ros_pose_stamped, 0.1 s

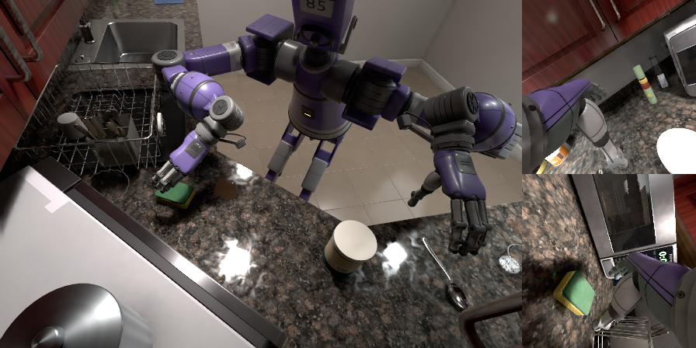R 565 -153 99, 25 -56 -79, 96 25 12, 93, tips 15 -7 124, 21 101 125, 4 101 125, -12 102 122. L 437 417 251, 39 16 -91, -76 -50 -41, 96, tips 15 21 118, 21 -114 119, 4 -116 120, -12 -116 117. Camera 826 252 667, -55 -30 -78, -55 83 7
right_pose: {position: {x: 0.5646, y: -0.1535, z: 0.0990}, orientation: {x: 0.595, y: 0.735, z: -0.150, w: 0.290}}
right_gripper: {position: 0.0931}
right_thumb: {thumb_x: 0.0153, thumb_y: -0.0072, thumb_z: 0.1238}
right_index: {index_x: 0.0210, index_y: 0.1007, index_z: 0.1250}
right_middle: {middle_x: 0.0040, middle_y: 0.1011, middle_z: 0.1251}
right_ring: {ring_x: -0.0123, ring_y: 0.1016, ring_z: 0.1216}
left_pose: {position: {x: 0.4369, y: 0.4170, z: 0.2514}, orientation: {x: -0.854, y: 0.473, z: -0.136, w: 0.167}}
left_gripper: {position: 0.0960}
left_thumb: {thumb_x: 0.0154, thumb_y: 0.0210, thumb_z: 0.1180}
left_index: {index_x: 0.0209, index_y: -0.1145, index_z: 0.1188}
left_middle: {middle_x: 0.0041, middle_y: -0.1156, middle_z: 0.1202}
left_ring: {ring_x: -0.0124, ring_y: -0.1156, ring_z: 0.1166}

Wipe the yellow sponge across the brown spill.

right_pose: {position: {x: 0.5691, y: -0.1523, z: 0.0765}, orientation: {x: 0.565, y: 0.734, z: -0.207, w: 0.317}}
right_gripper: {position: 0.0926}
right_thumb: {thumb_x: 0.0152, thumb_y: -0.0067, thumb_z: 0.1238}
right_index: {index_x: 0.0210, index_y: 0.1004, index_z: 0.1250}
right_middle: {middle_x: 0.0040, middle_y: 0.1009, middle_z: 0.1252}
right_ring: {ring_x: -0.0124, ring_y: 0.1014, ring_z: 0.1217}
left_pose: {position: {x: 0.4368, y: 0.4169, z: 0.2519}, orientation: {x: -0.854, y: 0.473, z: -0.136, w: 0.167}}
left_gripper: {position: 0.0958}
left_thumb: {thumb_x: 0.0154, thumb_y: 0.0212, thumb_z: 0.1180}
left_index: {index_x: 0.0210, index_y: -0.1152, index_z: 0.1188}
left_middle: {middle_x: 0.0042, middle_y: -0.1152, middle_z: 0.1202}
left_ring: {ring_x: -0.0123, ring_y: -0.1151, ring_z: 0.1170}
